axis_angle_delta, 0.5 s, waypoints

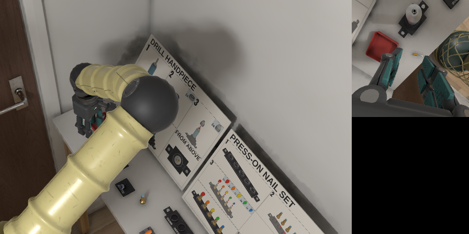R 669 18 122, 0 0 -100, -100 -7 0, 42. Camera -33 -706 1505, 52 31 -80, 58 -81 7

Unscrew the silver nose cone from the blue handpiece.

position: 0.5 -1.8 2.9; rotation: 0.00 0.00 -1.00 60.7
